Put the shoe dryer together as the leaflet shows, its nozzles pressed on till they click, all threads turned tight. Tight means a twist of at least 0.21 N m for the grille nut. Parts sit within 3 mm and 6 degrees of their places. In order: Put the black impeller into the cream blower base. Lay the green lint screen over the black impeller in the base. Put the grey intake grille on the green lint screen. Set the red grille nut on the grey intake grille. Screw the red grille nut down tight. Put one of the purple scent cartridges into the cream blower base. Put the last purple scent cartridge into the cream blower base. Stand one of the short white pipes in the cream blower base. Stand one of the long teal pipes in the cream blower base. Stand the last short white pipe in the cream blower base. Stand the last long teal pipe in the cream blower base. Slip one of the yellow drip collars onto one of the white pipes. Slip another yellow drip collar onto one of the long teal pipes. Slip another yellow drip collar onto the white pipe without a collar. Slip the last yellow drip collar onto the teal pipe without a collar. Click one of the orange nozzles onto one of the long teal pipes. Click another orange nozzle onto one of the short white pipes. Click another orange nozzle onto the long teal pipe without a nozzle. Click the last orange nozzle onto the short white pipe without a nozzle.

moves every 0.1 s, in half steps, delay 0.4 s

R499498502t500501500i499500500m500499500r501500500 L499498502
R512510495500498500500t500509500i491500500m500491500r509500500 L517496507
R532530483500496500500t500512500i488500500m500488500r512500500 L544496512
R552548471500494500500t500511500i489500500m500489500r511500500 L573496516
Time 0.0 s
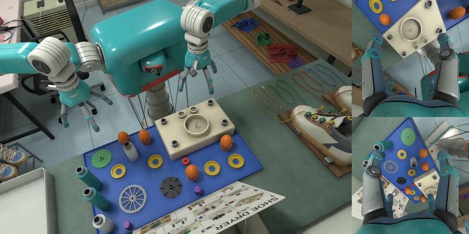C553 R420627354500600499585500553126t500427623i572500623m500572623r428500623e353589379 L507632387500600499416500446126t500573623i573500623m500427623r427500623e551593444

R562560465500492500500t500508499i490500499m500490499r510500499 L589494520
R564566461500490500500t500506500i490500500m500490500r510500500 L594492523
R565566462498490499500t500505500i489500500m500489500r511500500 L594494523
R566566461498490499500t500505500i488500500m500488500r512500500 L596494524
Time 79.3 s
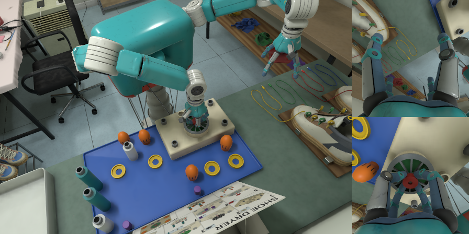C553 R505681379501600500495500600024t500481623i519500622m500519623r481500623e441592375 L582638405500600500416500446126t500573623i573500623m500427623r427500623e582604475

R499496502500576500500t500509496i488500495m499486494r515500494
R499496502500538500500t500510495i486500493m499484492r517500492
Rt500509496i488500494m499486494r515500493
Rm499486494
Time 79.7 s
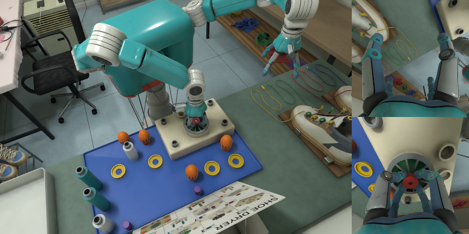C553 R505681379501600500566500575025t500481623i519500622m500519623r481500623e443587381 L582638405500600500416500446126t500573623i573500623m500427623r427500623e582604475

Rm499486494
Rt500505498i494500497m499493497r508500497
Rt500500499i499500500m500499500r501500500
Rt500498500i501500500m500501500r499500500
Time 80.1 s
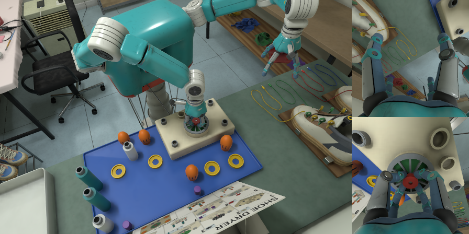C553 R505681379501600500583499556026t500480623i520500623m500520623r480500624e445586385 L582638405500600500416500446126t500573623i573500623m500427623r427500623e582604475

Rt500497500i502500500m500502500r497500500
Rt500497500i504500500m500504500r496500500
Rt500497500i504500500
Ri503500500m500503500r496500500
Rt500498500r498500499
Ri501500500
hold
R499496502500476500500m500501500
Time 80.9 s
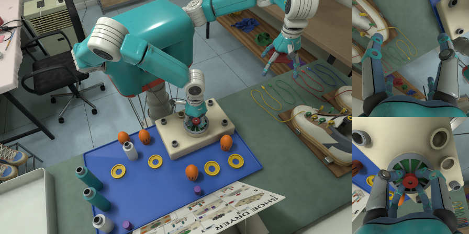C553 R505681379501600500583499556033t500477623i523500623m500524623r476500624e445585385 L582638405500600500416500446126t500573623i573500623m500427623r427500623e582604475

R499496502500436500500i501500500
R497498501500408500500
R499498502500400500500
R499498502499398502500
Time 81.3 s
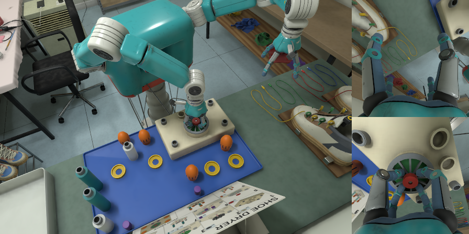C553 R505681379501600500581499558037t500475623i525500623m500525623r475500623e445586385 L582638405500600500416500446126t500573623i573500623m500427623r427500623e582604475

R499498502500398500500
R499498502500398500500e492520477
R499498502500398500500
R499496502500400500500
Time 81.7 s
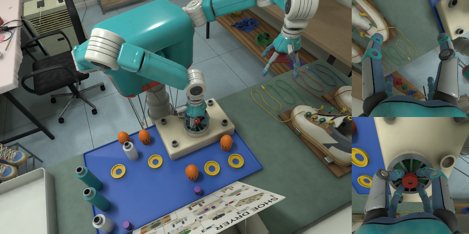C553 R505680379500600500527500596037t500475623i526500623m500526623r474500623e442589379 L582638405500600500416500446126t500573623i573500623m500427623r427500623e582604475

R499496502500400500500
R499498502500398500500
R499498502500398500500
R499498502500398500500e494518486
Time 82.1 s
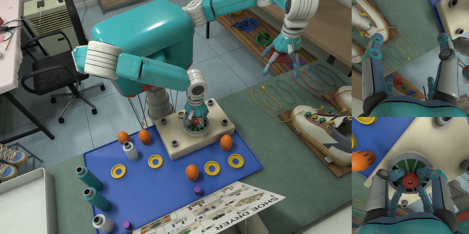C553 R505681379500600500451500587037t500475623i526500623m500526623r474500623e440594373 L582638405500600500416500446126t500573623i573500623m500427623r427500623e582604475

R499498502500398500500
R499498502500398500500
R497498501500398500500
R499496502500400500500
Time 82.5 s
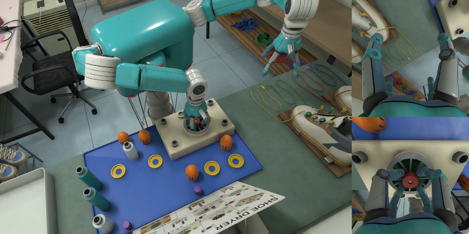C553 R505681379500600499402500519037t500475623i526500623m500526623r474500623e438600368 L582638405500600500416500446126t500573623i573500623m500427623r427500623e582604475

R499496502500400500500
R499498502500398500500e496516491
R499498502500398500500
R498498504500398500500
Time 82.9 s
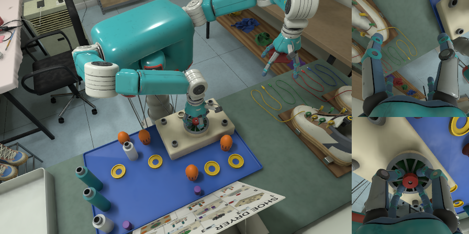C553 R504681379500600499412500453037t500475623i526500623m500526623r474500623e437604365 L582638405500600500416500446126t500573623i573500623m500427623r427500623e582604475

R499498502500398500500
R499498502500398500500
R499496502500398500500e500512496
R499496502499398502500
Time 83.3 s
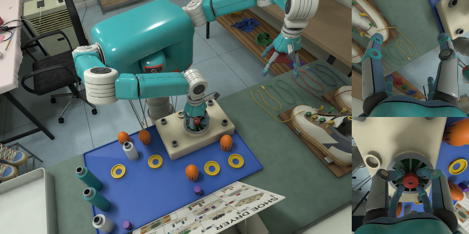C553 R505680379501600499469499405037t500475623i526500623m500526623r474500623e436608363 L582638405500600500416500446126t500573623i573500623m500427623r427500623e582604475

R500496500499398502500
R499498502502400501500
R499498502500398500500
R499498502500420500500
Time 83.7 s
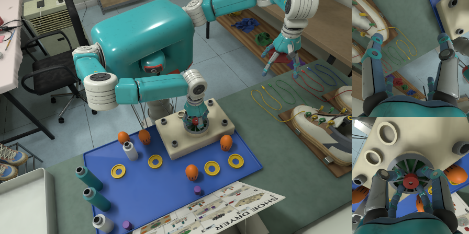C553 R504680379501600499553499415037t500475623i526500623m500526623r474500623e435612361 L582637405500600500416500446126t500573623i573500623m500427623r427500623e582604475

R499498502500462500500
hold
hold
Rt500504500i497500500m500495499r504500500
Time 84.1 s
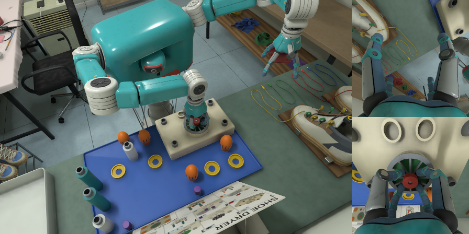C553 R505680379501600500594499465037t500475623i526500623m500526623r474500623e435615360 L582638405500600500416500446126t500573623i573500623m500427623r427500623e582604475

Ri496500500
Rt500504500i496500500m500495500r505500500
Rt500504500i496500500m500496500r505500500
Rt500504500i496500500m500496500r505500500
Rt500499500i496500500m500500499r499500500
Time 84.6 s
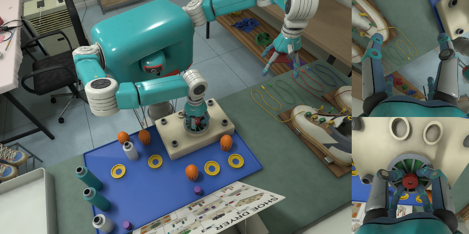C553 R505681379501600500597499474032t500478623i524500623m500523623r477500623e435616360 L582638405500600500416500446126t500573623i573500623m500427623r427500623e582604475

Rt500501499i499500499m500498499r502500499
Rt500507497i492500497m500491496r510500496
Rt500511496i487500494m500485494r516500493
Rt500511496i487500494m500485494r516500493
R499496502500506500500
R499496502500542500500e504490505
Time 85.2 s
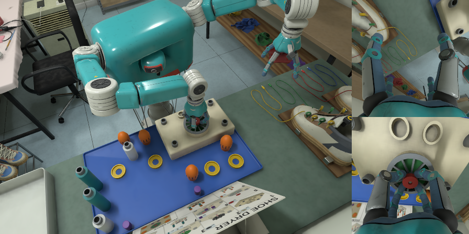C553 R505681379501600500596499474027t500480623i520500623m500521623r479500623e435616360 L582638405500600500416500446126t500573623i573500623m500427623r427500623e582604475

R499496502500582500500
R499496502500598500500
R499496502500602500500
R499496502498604499500e502478508
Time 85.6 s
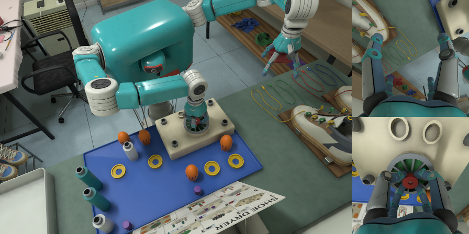C553 R505681379501600500592499461025t500481623i519500622m500520623r480500623e435615360 L582638405500600500416500446126t500573623i573500623m500427623r427500623e582604475

R498496504498602499500
R499498502500602500500
R497498501500602500500
R497496501500602500500
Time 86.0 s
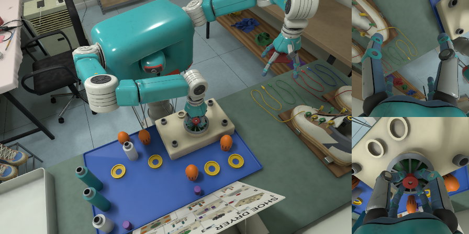C553 R505681379500600500548500412025t500481623i519500622m500520623r480500623e435613361 L582638405500600500416500446126t500573623i573500623m500427623r427500623e582604475

R499496502500602500500r514500494e502478510
R498498504498602499500t500511495i485500494m500484493r516500493
R496496503498602499500t500509496i488500495m500486494r514500494
R497496501500602500500t500510495i486500494m500485493r515500493
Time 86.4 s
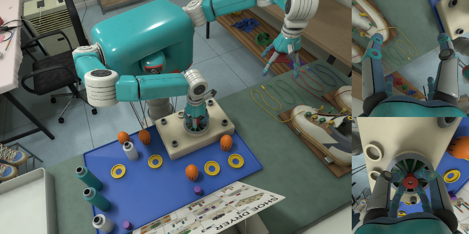C553 R505681379500600499473499404025t500481623i519500623m500520623r480500623e436609362 L582638405500600500416500446126t500573623i573500623m500427623r427500623e582604475

R499498502500602500500t500512494i484500492m500483492r516500492
R498498504500602500500t500513494i482500491m500482491r518500491e504478514
R496496503500602500500t500509496i487500494m500486494r514500494
R496496503500602500500t500511495i486500493m500485493r516500493
